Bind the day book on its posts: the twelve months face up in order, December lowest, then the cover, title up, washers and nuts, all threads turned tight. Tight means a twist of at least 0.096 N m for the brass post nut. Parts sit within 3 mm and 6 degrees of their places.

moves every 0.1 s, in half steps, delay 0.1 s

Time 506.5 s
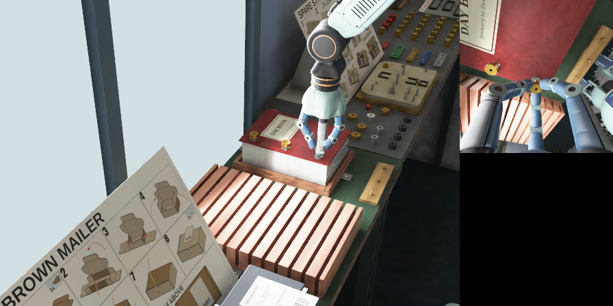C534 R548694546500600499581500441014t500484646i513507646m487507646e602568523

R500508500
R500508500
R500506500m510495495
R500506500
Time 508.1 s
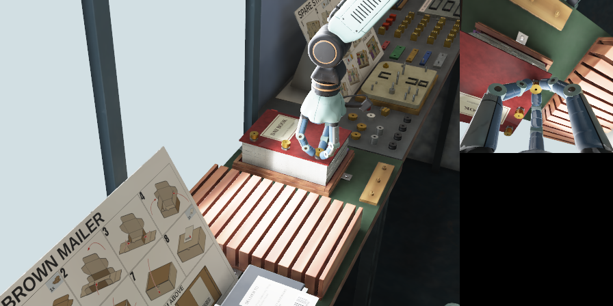C534 R548697546499600499440499420014t500484646i513507646m487508646e601568524

R501502499500610500500
R501502499500610500500i490496495m509493495
R501502499499610499500
R501502499499612499500
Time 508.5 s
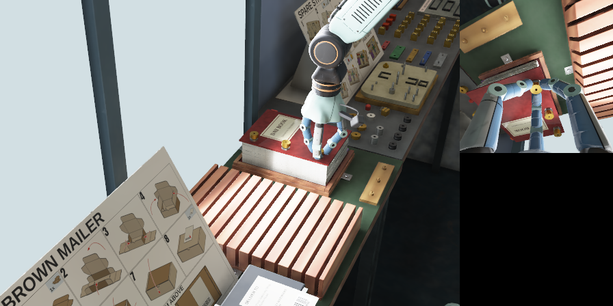C534 R548697546498600500401498490014t500484646i513507646m487508646e601568523

R501502499500610500500
R501502499500610500500
R501502499500610500500
R501502499500610500500
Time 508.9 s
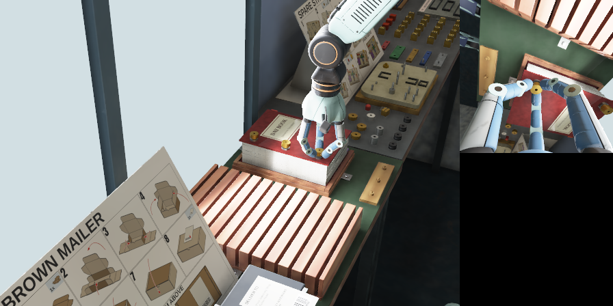C534 R548697546499600501426499567014t500485646i513508646m487508646e601568523

R501502499500610500500
R501502499500612500500
R501502499500610500500
R501502499500610500500
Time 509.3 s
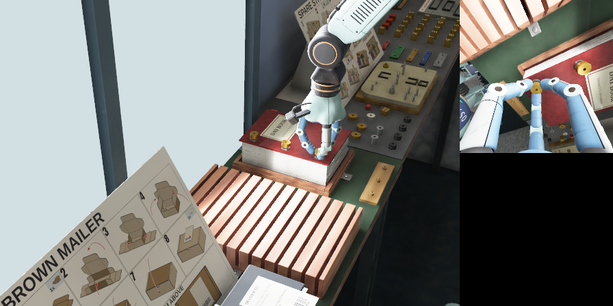C534 R548697546500600501499499600014t500485646i513508646m487507646e600569523

R501502499500610500500
R500502497500612500500
R500502497500612500500
R501502499500610500500
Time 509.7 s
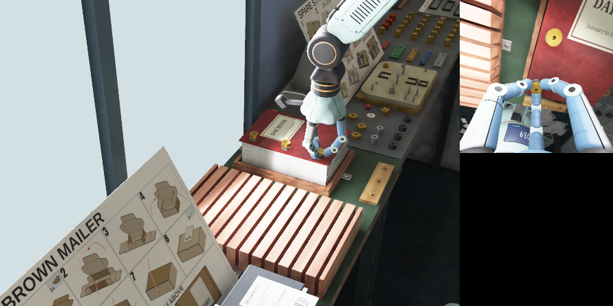C534 R548697546500600500574500568014t500485646i513508646m487507646e600569524

R501502499500610500500
R501502499500604500500t500505498i492496496m507495496
R500502500500572500500t500502499i497499499m502498499
R500502500500534500500t500499500i501501500m499501500
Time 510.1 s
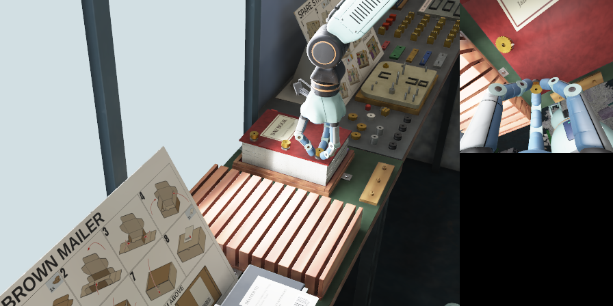C534 R548697546500600500600500493014t500484646i514507646m487507646e600569524

R500502500500512500500t500497500i503502500m497502500
hold
hold
Ri501501500m498501500
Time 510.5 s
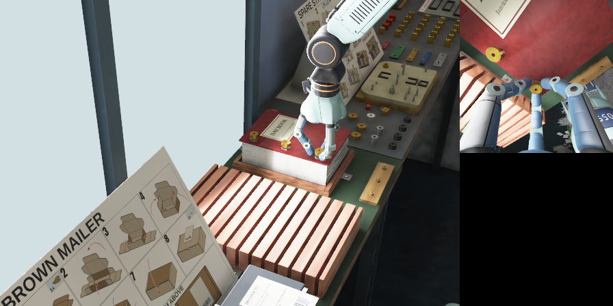C534 R548697546500600499597500478021t500481646i516509646m485509646e600569524

R500500500500492500500
R499500499500454500500t500499500i501501500m498501500
R499500499500414500500
R500500500500396500500
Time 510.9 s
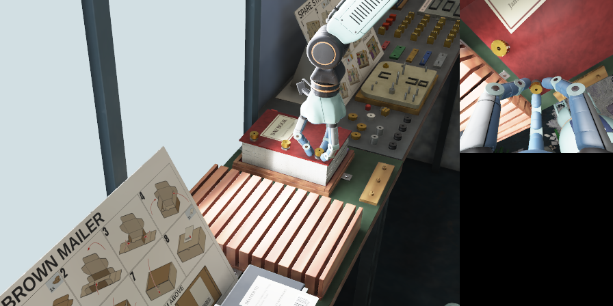C534 R548697546500600500600500502023t500480646i517510646m483510646e600569524

R500500500500394500500
R500500500500392500500t500500501
R500500500500392500500
R500500500500392500500
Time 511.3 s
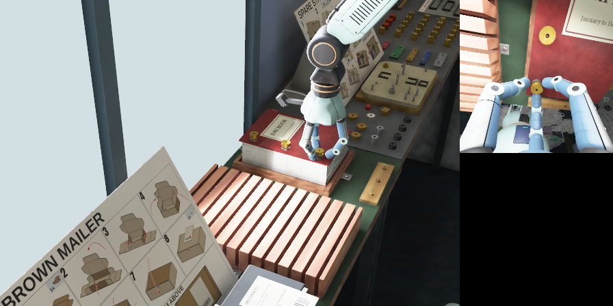C534 R548697546500600501568499574024t500480647i517510646m482510646e600569524

R500500500500392500500
R500498500500392500500
R500498500500392500500
R500500500499392499500
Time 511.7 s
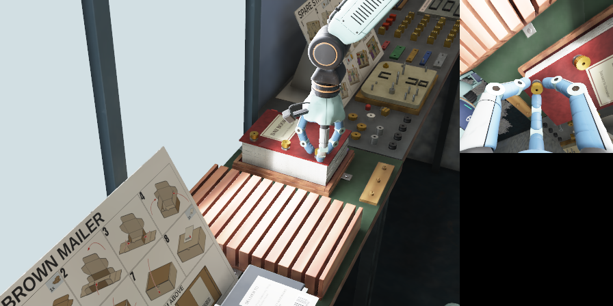C534 R548697546499600501492499600024t500480647i517510646m482510646e600569523

R500502500499392499500
R500500500500392500500
R500500500500392500500
R500500500500392500500
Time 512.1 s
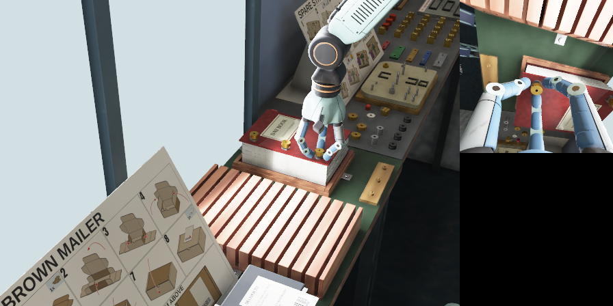C534 R548697546499600501421499562024t500480647i517510646m482510646e600569523

R500500500500392500500
R500500500500392500500
R501500501500392500500
R501500501500392500500
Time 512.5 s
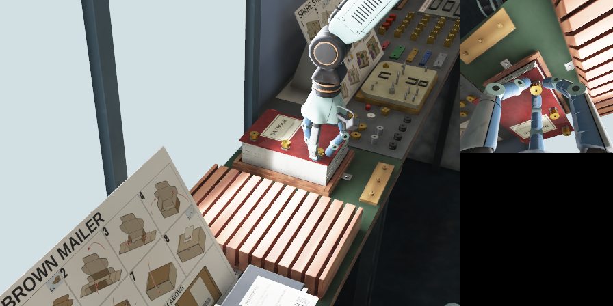C534 R548697546499600500401499484024t500480647i517510646m482510646e601568524

R500500500500392500500
R500500500500392500500
R500500500500392500500
R500500500500392500500
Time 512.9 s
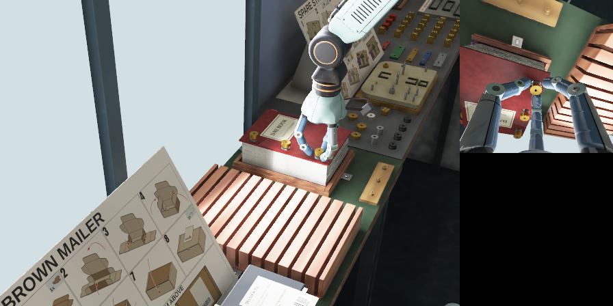C534 R548697546499600499445498417024t500480647i517510646m482510646e601569524

R500500500500392500500
R500500500500392500500
R500500500500392500500
R500500500500392500500
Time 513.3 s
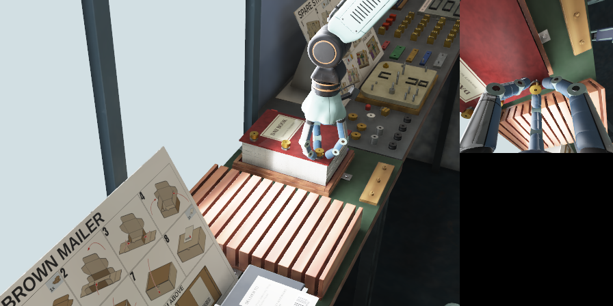C534 R548697546500600499523499403024t500480647i517510646m482510646e600569524

R500500500500398500500t500506500i497498501m503498501
R497500500501424501500
R497502500501450501500t500506499i496498500m504498500
R500502500500476500500t500500499i495497500m505497500
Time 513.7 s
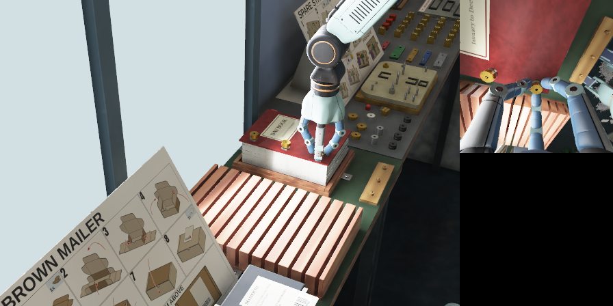C534 R548697546500600499578500438019t500484647i516509647m484509647e600569524

R500500500i499500499m505497499
Rt500503499i498499499m501499499
Rt500507498i494497497m505497497
R500500500500508500500t500509497i491494496m507496496
R500500500500546500500i491494495
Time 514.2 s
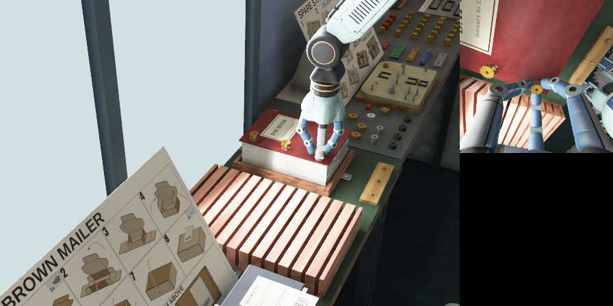C534 R548697546500600499582500443016t500484647i515509647m486508647e600569524

R500500500500588500500m508496496
R500500500500606500500i491495495m508495496
R501500499500610500500t500508496i489495495m508494495
R501500499500610500500t500509496i488494494m509493494
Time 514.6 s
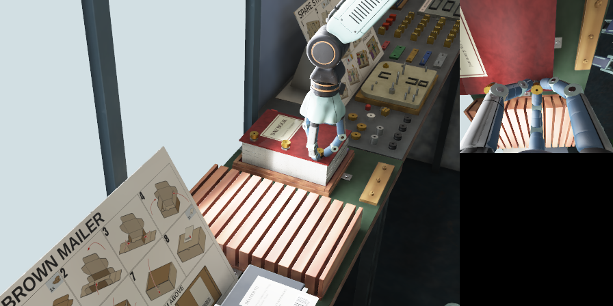C534 R548697546499600499540499408015t500485647i515507647m487508646e600569524

R501500499500610500500
R499498499500610500500
R499498499500610500500
R499500499499610501500
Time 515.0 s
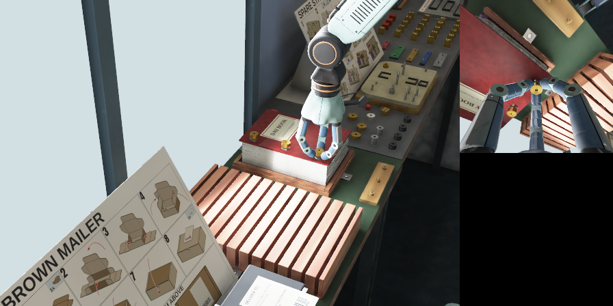C534 R548697546499600500459499409014t500485647i514507646m487507646e600569524

R499500499499608501500
R500498500500610500500
R499498499500610500500
R499498499500610500500
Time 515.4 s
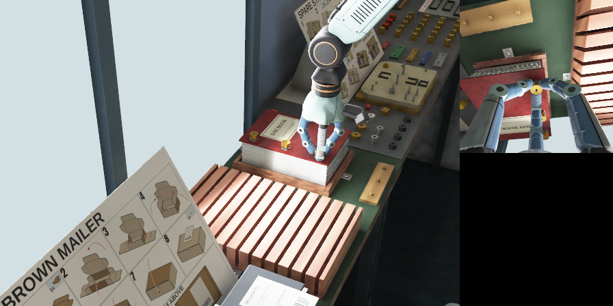C534 R548697546499600500405499469014t500485647i514507646m487507646e600569524

R499498499500610500500
R499500499500610500500
R499498499499610501500
R500498500499608501500
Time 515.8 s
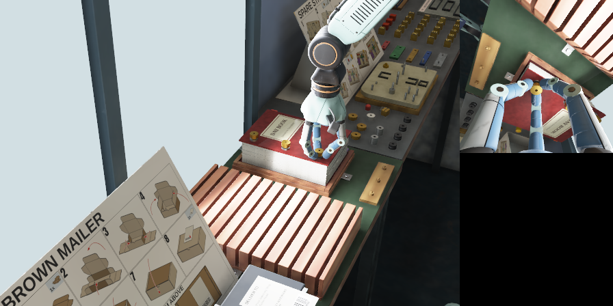C534 R548697546499600501413499550014t500485647i513507646m486507646e600569524

R500500500500608500500
R500498500500610500500
R500498500500610500500
R500498500500610500500
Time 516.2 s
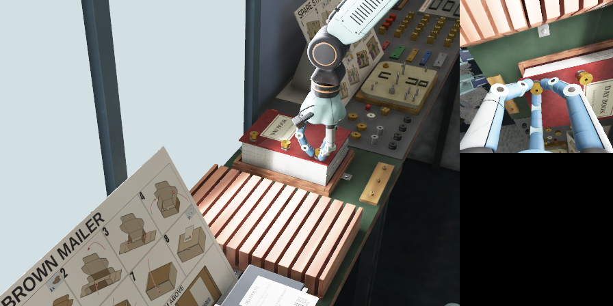C534 R548697546499600500478500598014t500485647i513508646m486508646e600569524

R500498500500610500500
R500498500500610500500
R500498500500610500500
R500498500500610500500
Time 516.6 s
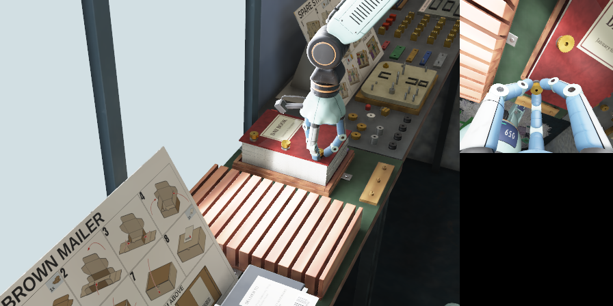C534 R548697546500600500558500581014t500485647i513508646m486508646e600569524

R500498500500610500500
R500498500500608500500t500510495m510492494
R500498500500602500500t500507497i492496496m507494496
R500498500500570500500t500502499i497499499m503498499
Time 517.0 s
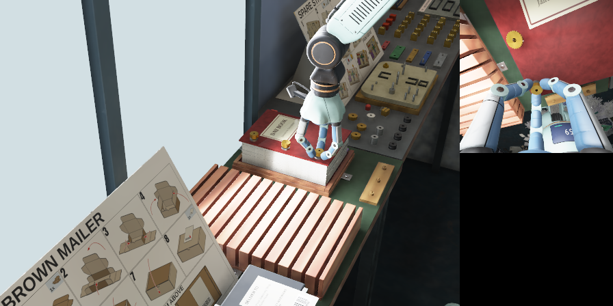C534 R548697546500600499599500512014t500485647i513508646m487508646e600569524

R500498500500534500500t500499500i501500500m499501500
Rt500497500i503501500m497502500
R500500500499502499500t500496500i503502500m496502500
hold
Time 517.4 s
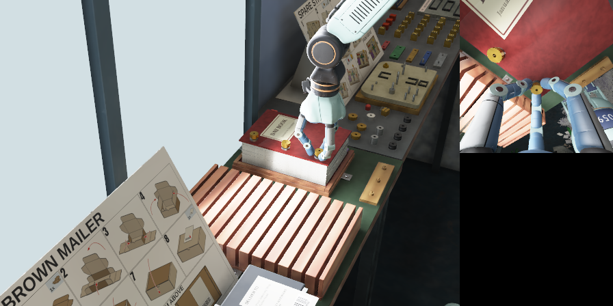C534 R548697546500600499598500478018t500483647i515508647m485509647e600569524

Rt500497500m499500500
R500500500500492500500
R501500499501454501500
R500500500501414501500
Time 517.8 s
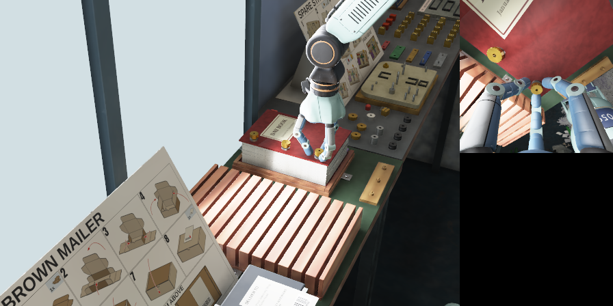C534 R548697546500600499598500480024t500480647i517510647m483510647e600569524

R500500500500398500500
R500500500500394500500
R500500500500390500500
R500500500500392500500
